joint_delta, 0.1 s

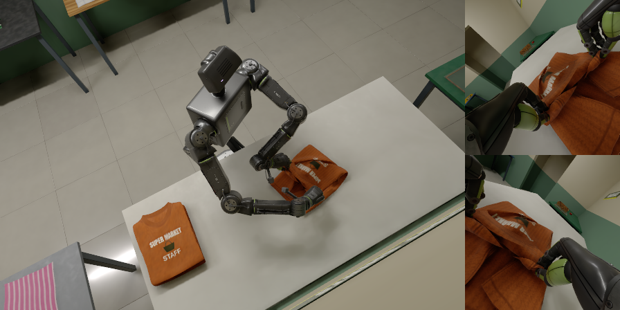R joints 54 27 -57 66 95 -56 -57, 569 -74 54, 5 21 -98, 27 94 22, 0, tips 16 39 124, 21 52 126, 4 55 125, -12 48 122, -28 49 109. L joints 79 -10 -115 93 61 -116 161, 382 -10 53, 14 18 -97, -58 -78 -23, 0, tips 15 -39 125, 21 -54 127, 4 -54 125, -13 -48 122, -28 -49 110. Torso joints 443. Base. Camera 621 -599 1479, -33 32 -89, 84 54 -12

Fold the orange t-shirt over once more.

R483514511507513504477500t504531485i498481491m500493497r499500500l500500500 L494473491472506501502500t504468484i498521491m500508496r500500499l500500500 B500500500
